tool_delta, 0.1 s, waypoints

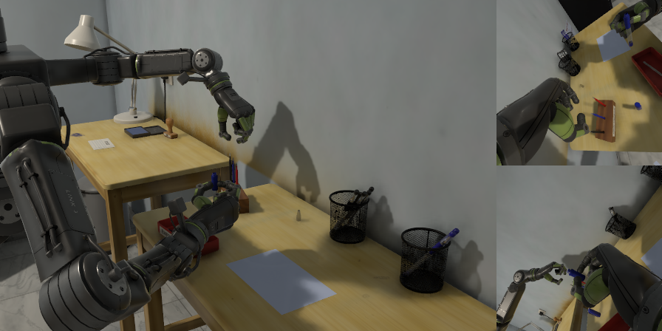R -76 404 1047, -15 -28 95, 99 -1 16, 2, tips 18 33 107, 19 55 108, 6 45 63, -10 43 56, -22 42 51. L -42 392 1296, 0 100 -1, -73 0 68, 12, tips 17 -28 106, 17 -66 108, 6 -44 74, -10 -40 66, -22 -39 60. Base. Camera 564, -1 33 94, 100 2 0

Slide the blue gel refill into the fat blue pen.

R500500500500499499498t500508496i501491494m500500500r500500500l500500500 L500500503500500494501t500500500i500500500m500500500r500500499l500500500 B500500500
